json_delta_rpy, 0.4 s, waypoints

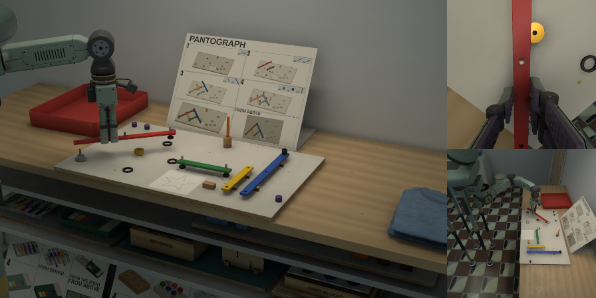R 691 -45 75, 0 -2 -100, -79 -62 1, 19. Base. Camera -768 -976 753, 85 35 -39, 38 -92 0

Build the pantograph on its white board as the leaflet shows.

{"arm": {"position": {"x": 4.4, "y": 0.5, "z": -5.5}, "rotation": {"roll": 0.7, "pitch": -0.4, "yaw": 10.8}, "grip": 0.08}}
